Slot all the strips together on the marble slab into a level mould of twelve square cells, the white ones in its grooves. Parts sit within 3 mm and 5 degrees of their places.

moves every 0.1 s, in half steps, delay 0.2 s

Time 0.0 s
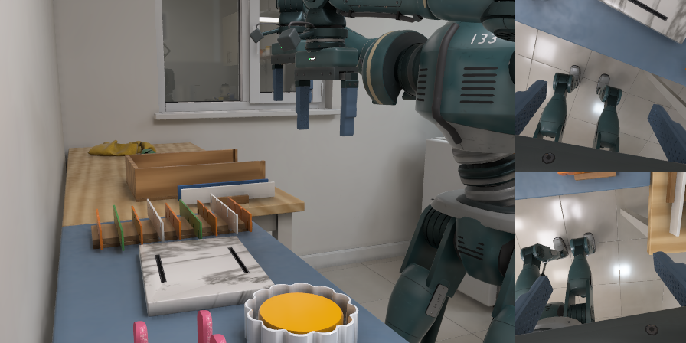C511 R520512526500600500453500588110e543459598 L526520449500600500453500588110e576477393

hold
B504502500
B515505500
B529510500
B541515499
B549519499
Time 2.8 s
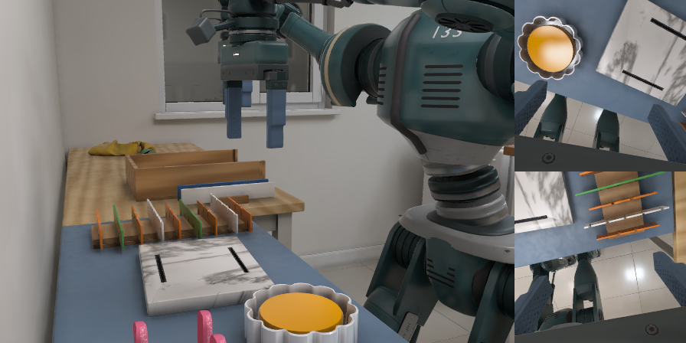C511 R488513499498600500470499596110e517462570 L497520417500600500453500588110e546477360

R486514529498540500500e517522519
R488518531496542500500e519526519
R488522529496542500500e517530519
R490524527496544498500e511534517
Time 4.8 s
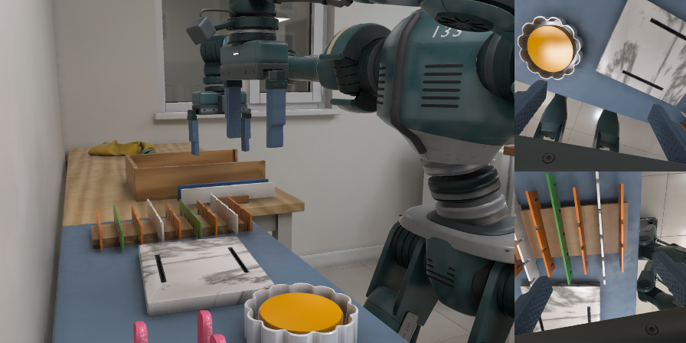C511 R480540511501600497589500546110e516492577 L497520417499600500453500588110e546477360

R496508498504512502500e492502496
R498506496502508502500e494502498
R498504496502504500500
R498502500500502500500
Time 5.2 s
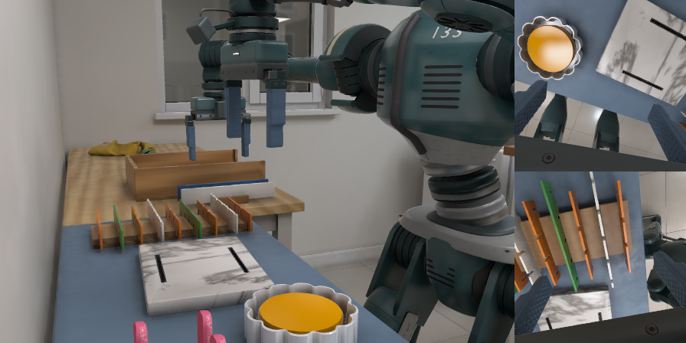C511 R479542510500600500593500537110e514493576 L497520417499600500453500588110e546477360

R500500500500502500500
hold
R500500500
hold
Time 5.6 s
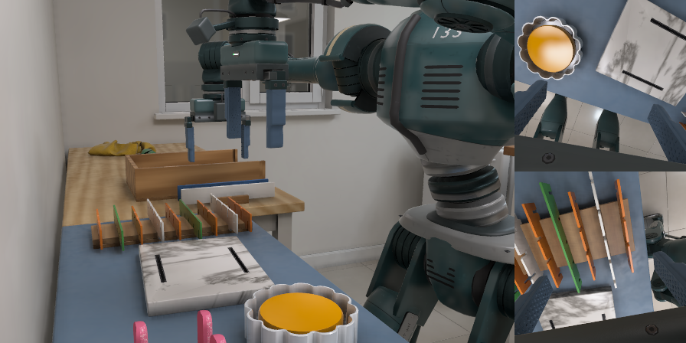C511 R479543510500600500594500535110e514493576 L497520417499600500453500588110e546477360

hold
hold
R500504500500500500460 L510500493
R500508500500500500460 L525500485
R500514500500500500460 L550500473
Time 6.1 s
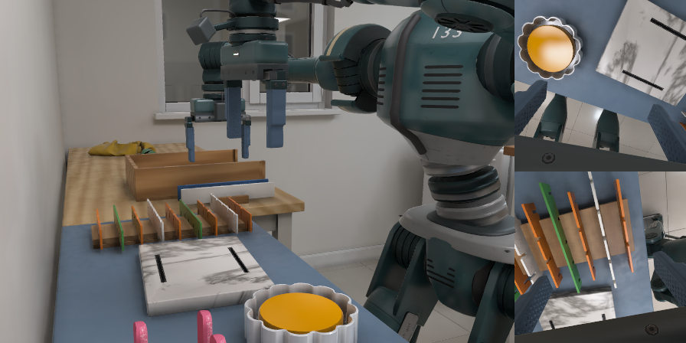C511 R479543510500600500594500535110e514493576 L497520417499600500453500588110e546477360

R502522500500500500460 L571500458
R502528500500500500460 L591500445
R500532498500500500460 L606500436
R500536500500500500460 L614500433
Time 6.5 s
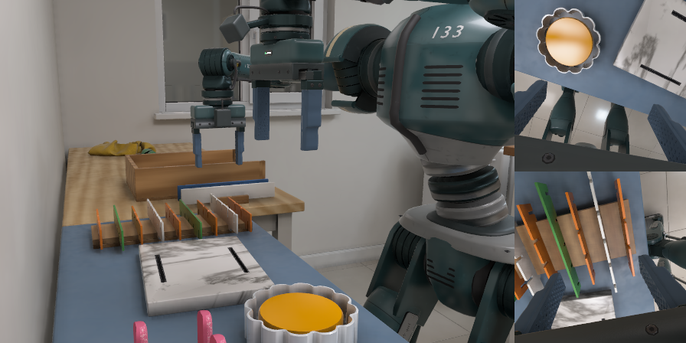C511 R479547510500600500594500535076e514493576 L510520409499600500453499588110e554478352

R500534500500500502468 L610500435e608510440
R500530500 L598500444e605508452
R500526500 L581500453e592508468
R500518500 L556500467
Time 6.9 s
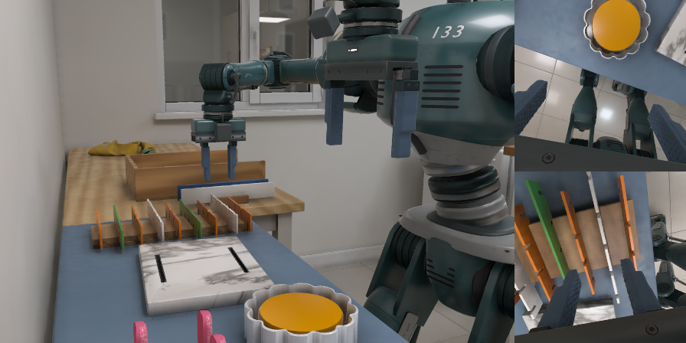C511 R479554510500600500594500535040e514494576 L534520395499600500453499588110e576480337

R500510500 L533498480
L515498491
L504500496
hold
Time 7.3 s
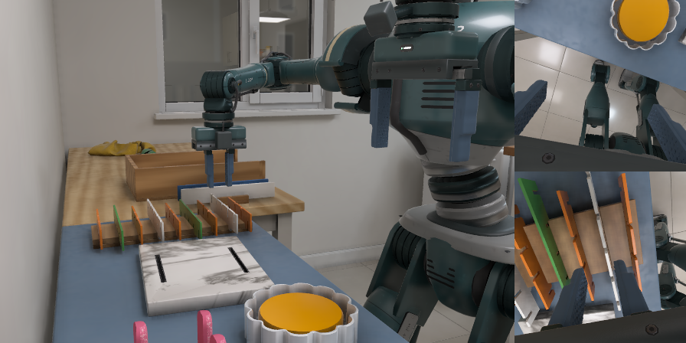C511 R480558510500600500594500535030e514494576 L545520389499600500453499588110e591482332

hold
R504506506500500500490
R507514512
R507530512
R504542508
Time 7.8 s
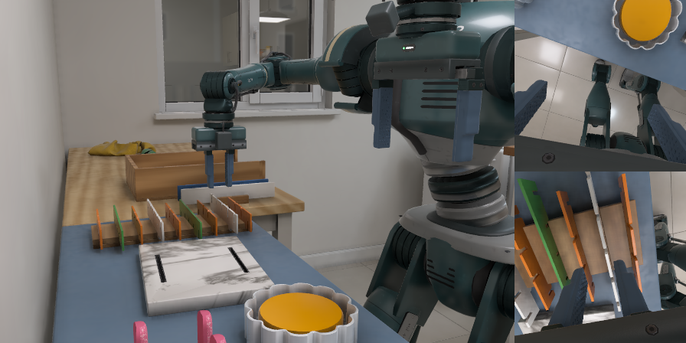C511 R480558510500600500594500535026e514494576 L545520389499600500453500588110e592482332

R502550504
R500548500
R500540500
R500528500500500500479
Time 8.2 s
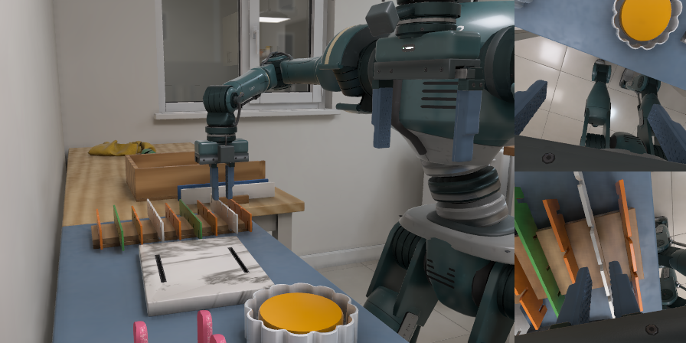C511 R481568512500600500594500535020e514494576 L545520389499600500453500588110e592482332

R500514500
hold
hold
hold
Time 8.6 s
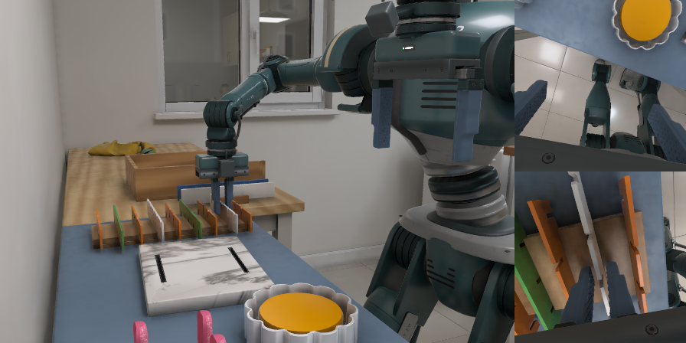C511 R481573512500600500594500535011e513495576 L545520389499600500453500588110e592482332

hold
R500496500
R500484500
R500468500
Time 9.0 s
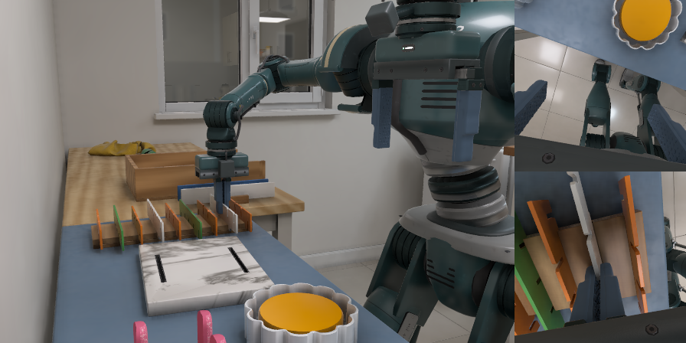C511 R481573512500600500594500535003e513495576 L545520389499600500453500588110e592482332

R500446500
R500432498
R499442490
R493460476
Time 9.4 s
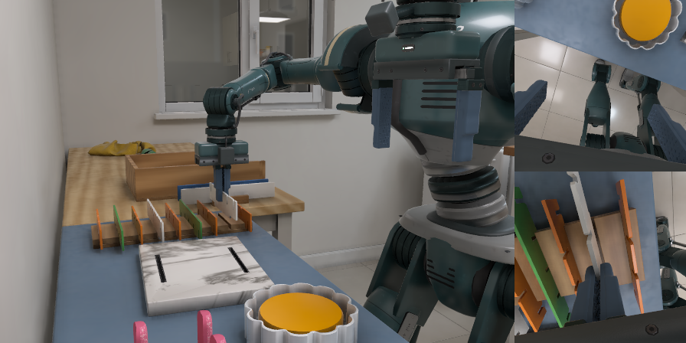C511 R481562512500600500594501535003e516493577 L545520389499600500453500588110e592482332

R485472451
R478480429500502500500
R472486406
R468492394500504500500e409538412 L500500500
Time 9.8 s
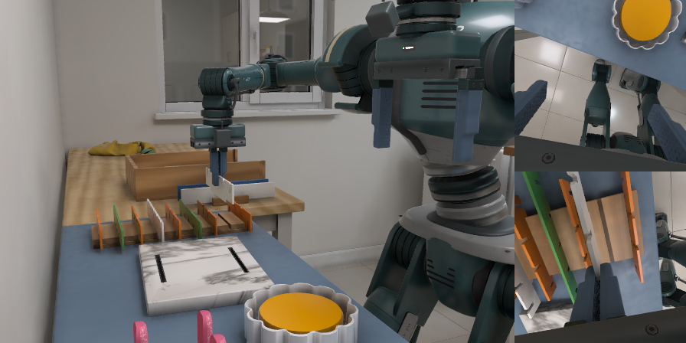C511 R478555502500600500594500534003e507498571 L545520389499600500453500588110e592482332

R467494386
R467498384500502502500
R469502386500504500500
R467502388
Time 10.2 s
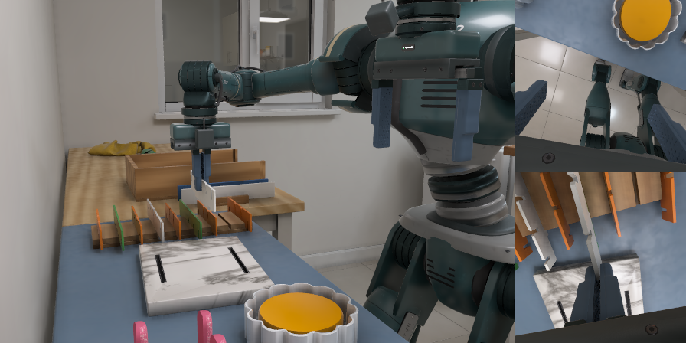C511 R472554481500600500595500532003e492504556 L545520389499600500453500588110e592482332

R467506386498502502500
R469508388500502502500
R472508400500502502500
R477508418498502502500
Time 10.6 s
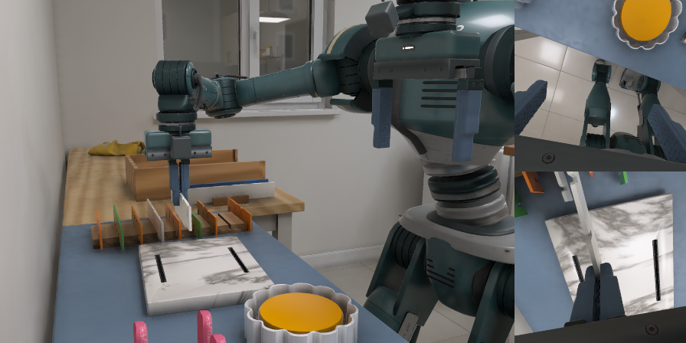C511 R465555455500600500596500530003e480509531 L545520389499600500453500588110e592482332

R483508445498502500500
R490506469
R495502486
hold
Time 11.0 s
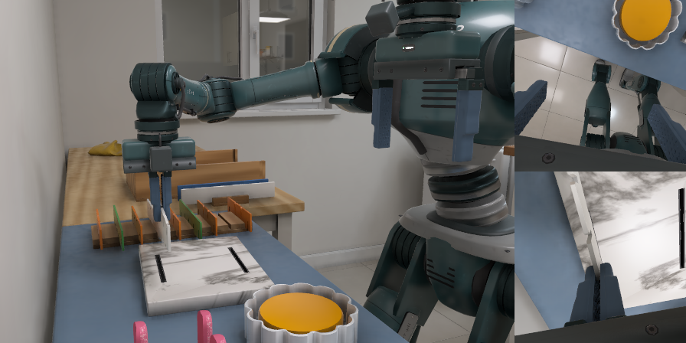C511 R460557439501600500596499528003e477510511 L545520389499600500453500588110e592482332

hold
hold
hold
R498512502
R496524502
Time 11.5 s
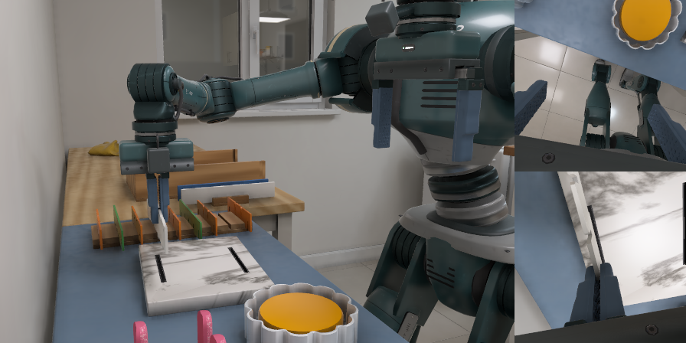C511 R460557439500600500596500528003e477510511 L545520389499600500453500588110e592482332

R496538500
R498544500
R500540500498500502500
R500532500
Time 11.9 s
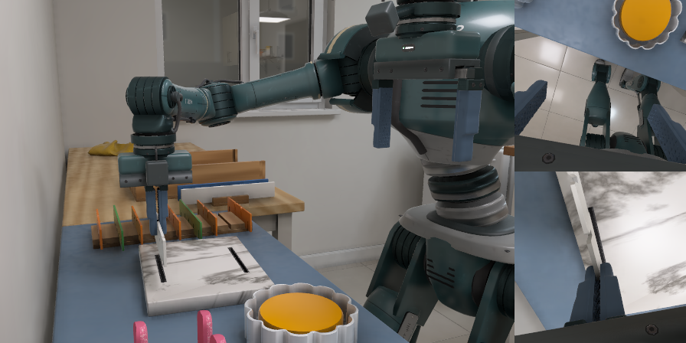C511 R459563439500600500596500528003e477512511 L545520389499600500453500588110e592482332

R500524500
R500516500
R500512500
R500510500
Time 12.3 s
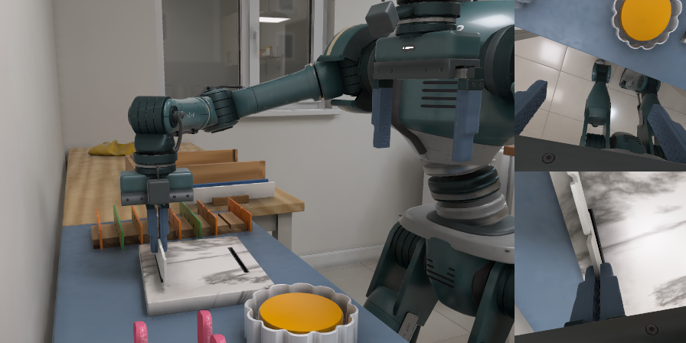C511 R459570439500600499596501528003e478515512 L545520389499600500453500588110e592482332

R500512500500500500500
R498512500
hold
hold
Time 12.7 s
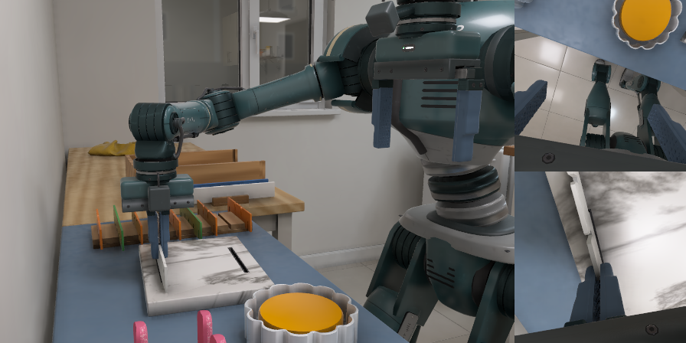C511 R459572439500600499596500528003e479517512 L545520389499600500453500588110e592482332

hold
R498502500500500500513
hold
hold
hold
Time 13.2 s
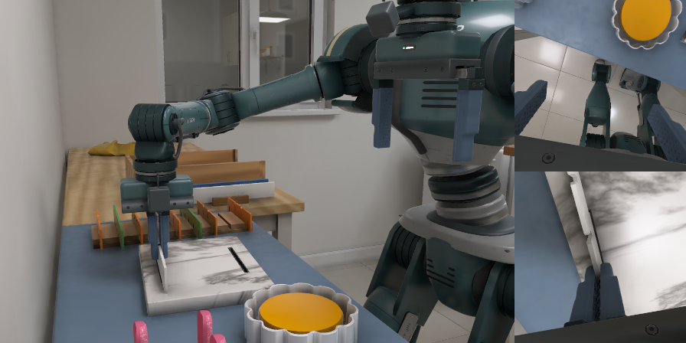C511 R459572439500600500596500528012e479517511 L545520389499600500453500588110e592482332

R502494500
R500484500
R500472500
R500460500
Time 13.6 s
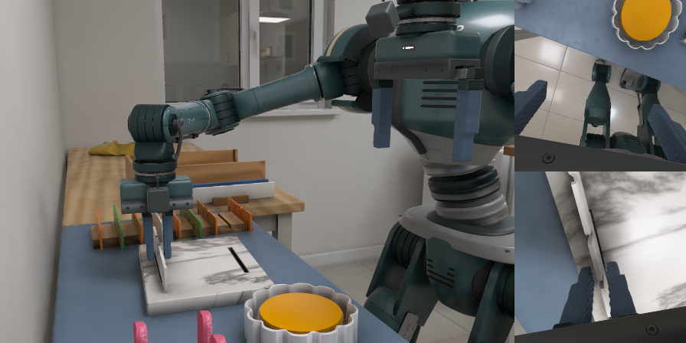C511 R459571439500600499596500528016e478516511 L545520389499600500453500588110e592482332

R500458506500500500514
R497466516
R492476536
R486482559500498500500
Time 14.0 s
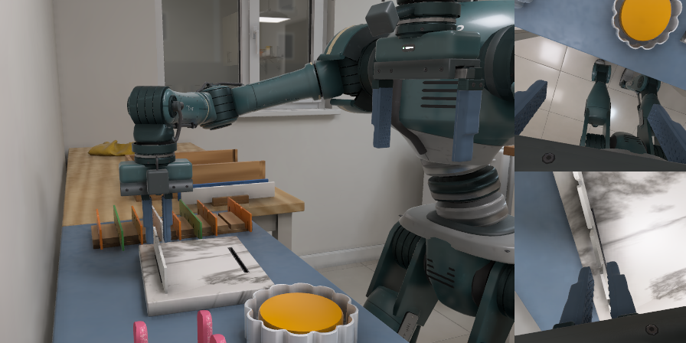C511 R459563440500600499596501528022e478513513 L545520389499600500453500588110e592482332

R481486581500496500500
R478492599500496498500
R475498609500496498500
R475502613500496500500
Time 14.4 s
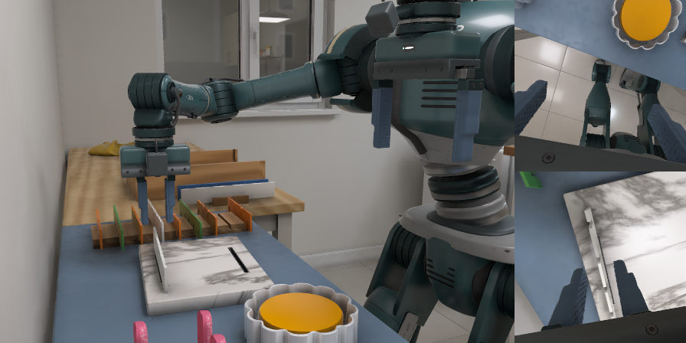C511 R456560452499600499596501529030e478511523 L545520389499600500453500588110e592482332

R475504613500496500500
R475508613500496500500
R476514603502496500500
R479516589502496500500
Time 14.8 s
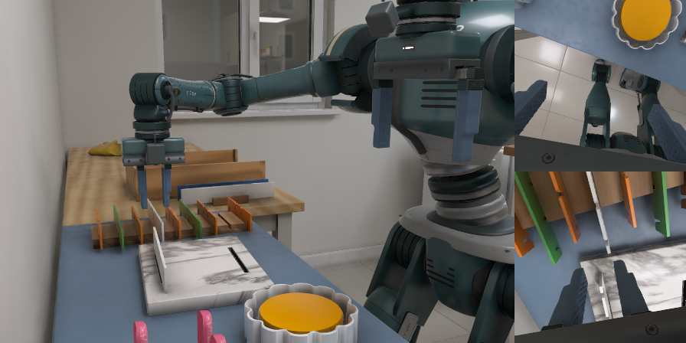C511 R450560479500600499595501533030e487508547 L545520389499600500453500588110e592482332

R484514567
R489510543
R495506522
hold
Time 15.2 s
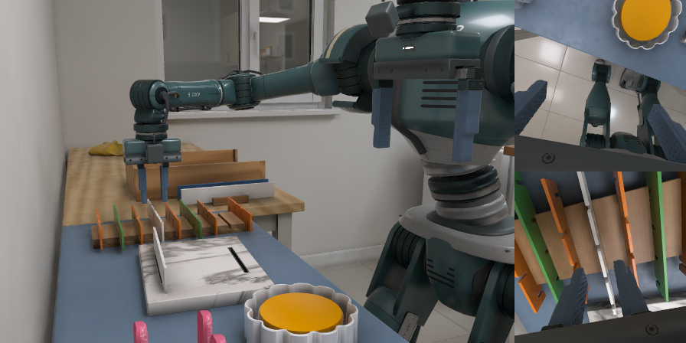C511 R446563497500600500594500535030e492506556 L545520389499600500453500588110e592482332

R500500500
hold
R500500500
R500512500500498500491
R498534502
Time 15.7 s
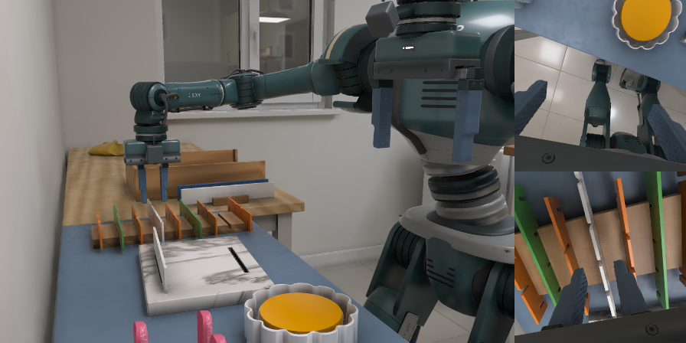C511 R445563499500600500594500535030e493506557 L545520389499600500453500588110e592482332

R498544504
R500542502
R500530500500502500479
hold
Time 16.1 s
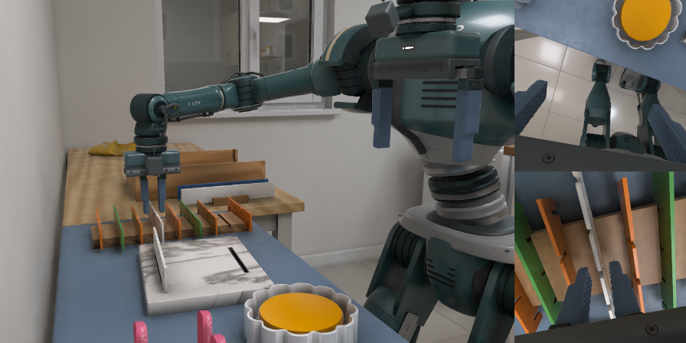C511 R445570499500600500593500535021e493507556 L545520389499600500453500588110e592482332

hold
hold
R500490500
R500476500
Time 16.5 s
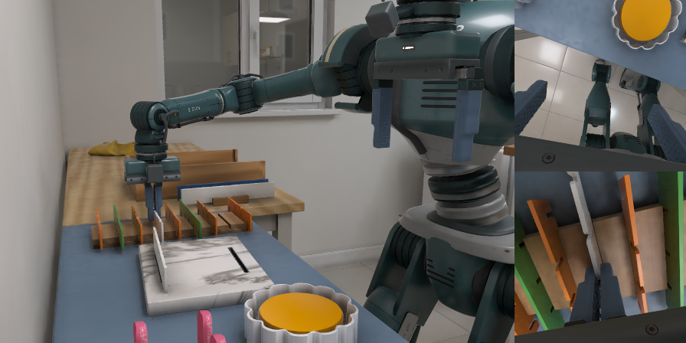C511 R445573499500600500594500535003e493509556 L545520389499600500453500588110e592482332

R500456500
R500438500
R504436496
R513452487
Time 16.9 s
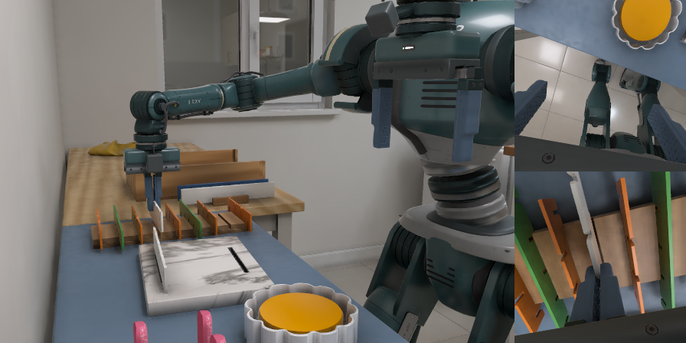C511 R445566499500600500594500535003e493507556 L545520389499600500453500588110e592482332

R528468470
R545478449500502500500e489494487
R560484430
R575488414500504500500
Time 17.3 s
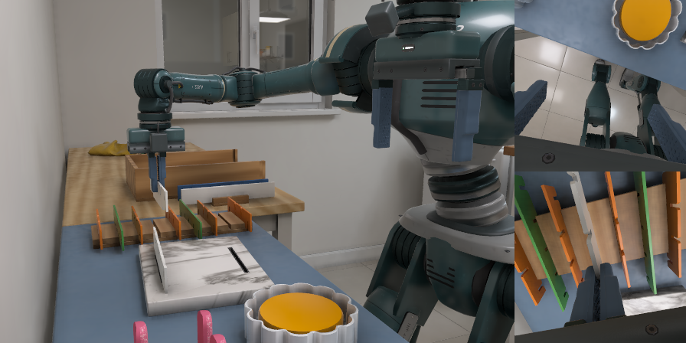C511 R449556494499600500594500534003e492505556 L545520389500600500453500588110e592482332

R584494405
R586500403500504498500
R586504405500504498500
R584506405500504500500
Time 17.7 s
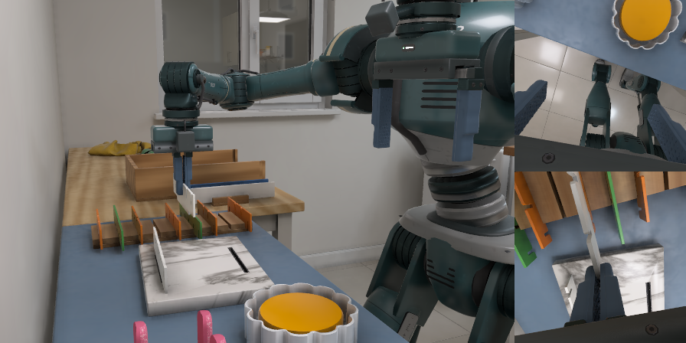C511 R466554475499600500595501532003e487506549 L545520389499600500453500588110e592482332

R577510413500504500500
R567510424500504500500
R554510441
R532508464
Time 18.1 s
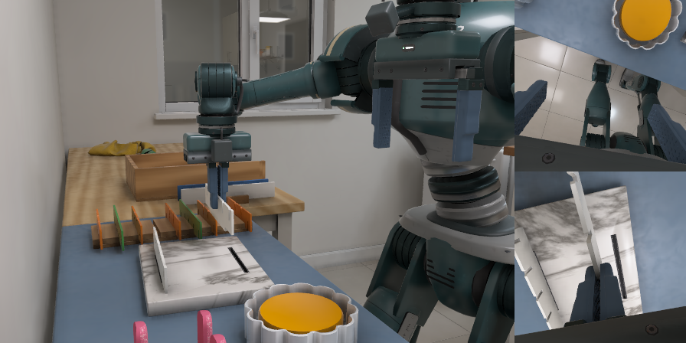C511 R486556453500600500596500529003e479512527 L545520389499600500453500588110e592482332

R517504481
R506502492500502500500
hold
hold
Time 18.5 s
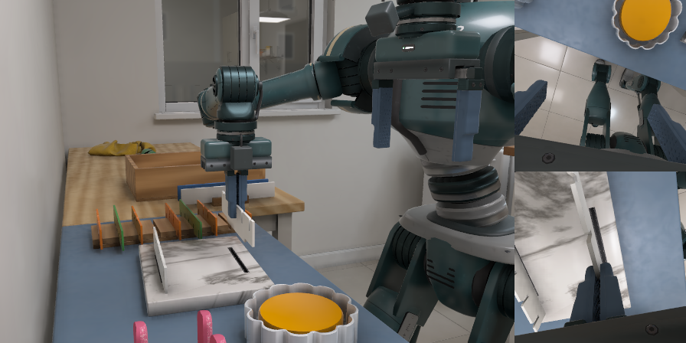C511 R491557448500600500596500528003e479514521 L545520389499600500453500588110e592482332

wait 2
R500512500498500498500
R502524498
R502532500
R500536498
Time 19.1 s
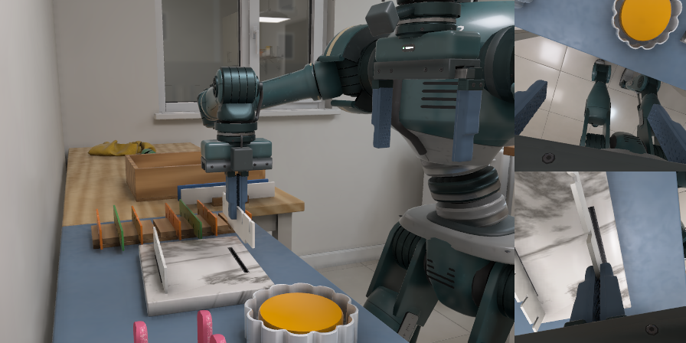C511 R491558448500600500596500528003e479515521 L545520389499600500453500588110e592482332

R498534500
R500530500
R500524500
R500516500
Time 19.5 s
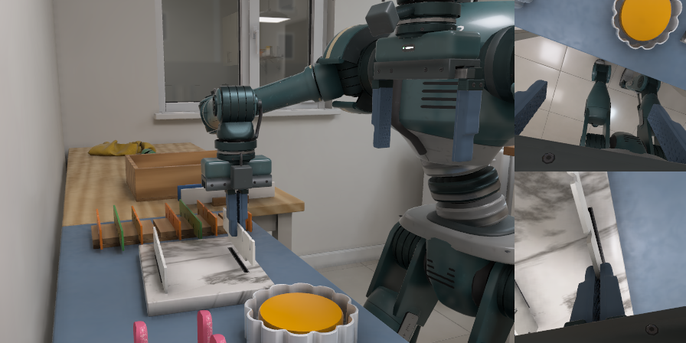C511 R491566448501600499596499528003e480518522 L545520389499600500453500588110e592482332

R500512498
R500512500
R500510500
R500508500
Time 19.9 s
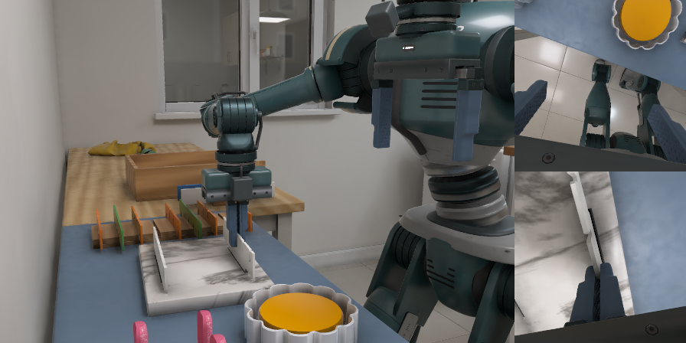C511 R491570448501600499596499528003e481520522 L545520389499600500453500588110e592482332

R500504500
hold
hold
R500502500500500500513
hold
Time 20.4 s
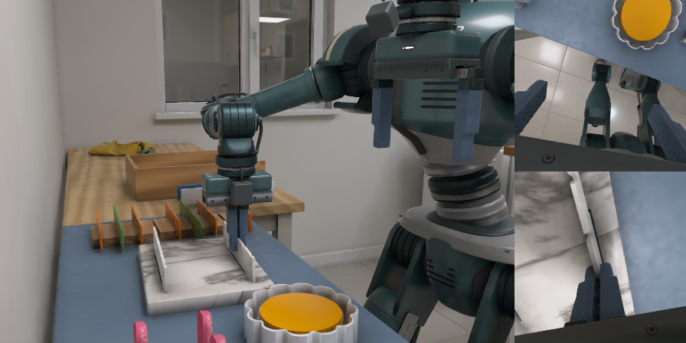C511 R491572448501600499596500528003e481520522 L545520389499600500453500588110e592482332

hold
hold
R500494500
R500484500
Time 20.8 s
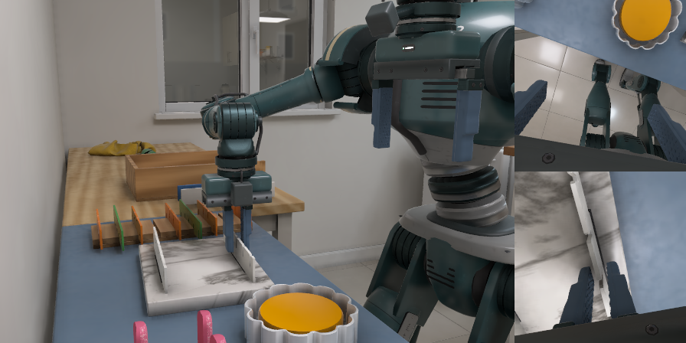C511 R491572448501600499596500528016e481520522 L545520389499600500453500588110e592482332

R500472500
R500460500
R500458506500500500514e492472506
R499466520e497476518
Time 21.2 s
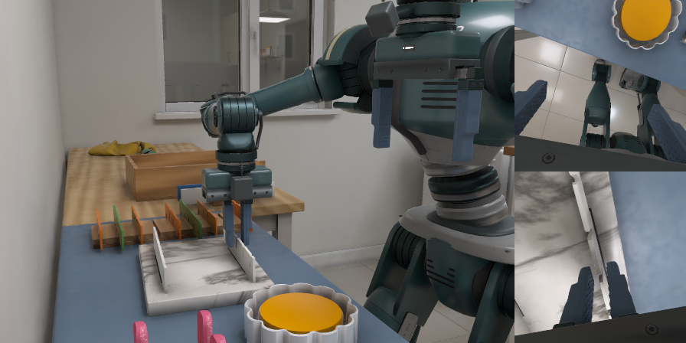C511 R491569448501600499596500528016e480519522 L545520389499600500453500588110e592482332

R499476542500498500500
R498482566
R498488592500498500500
R497492614500496500500
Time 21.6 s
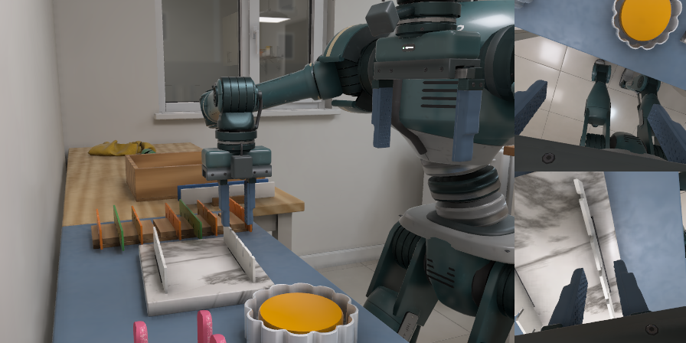C511 R491561452500600499596500528030e480514526 L545520389499600500453500588110e592482332

R496496624500496500500
R498502626500496498500
R498510628502496498500
R496516628502496500500
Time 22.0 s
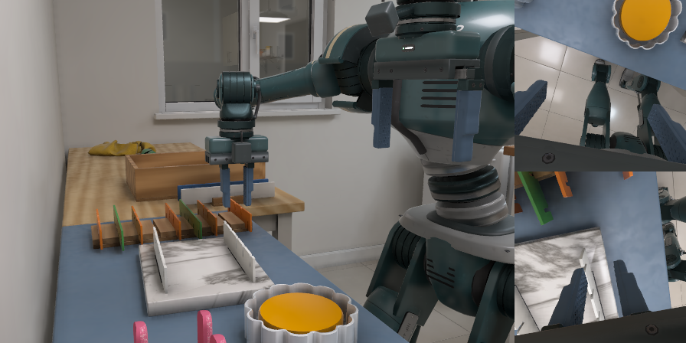C511 R490559476500600499595500531030e489508551 L545520389499600500453500588110e592482332

R497522618
R498524604500498500500
R499522578500496500500
R499518550
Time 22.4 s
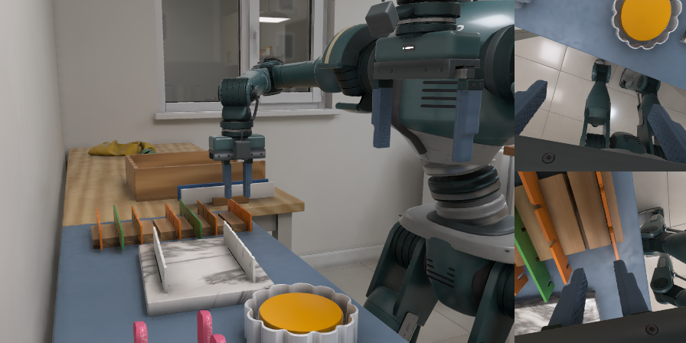C511 R490563506500600499594500534030e516492577 L545520389499600500453500588110e592482332

R498512528502500500500
hold
hold
hold
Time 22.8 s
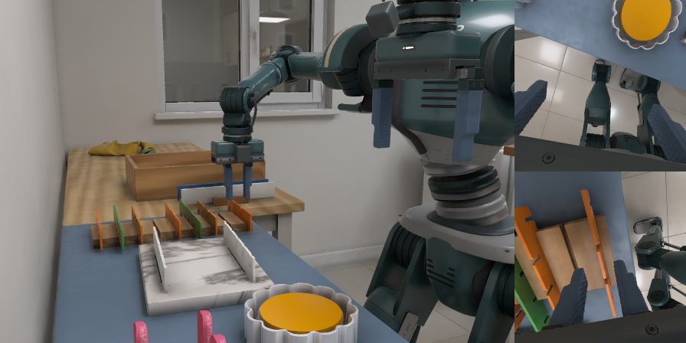C511 R490566516500600500594500535030e522488580 L545520389499600500453500588110e592482332

R500520498500500500491
R502538496
R502542496
R500534500500500500479
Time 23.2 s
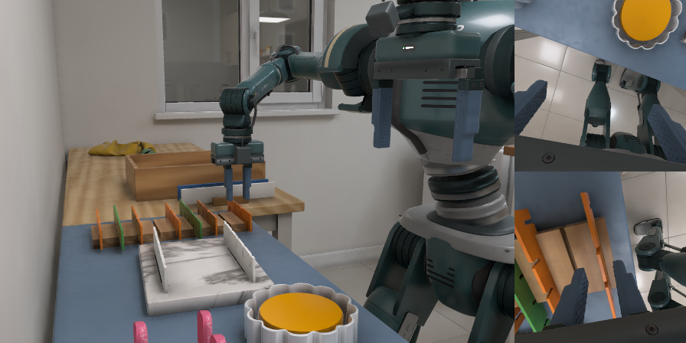C511 R490568516500600500594500535024e521489579 L545520389499600500453500588110e592482332

R500518500
hold
hold
R500498500
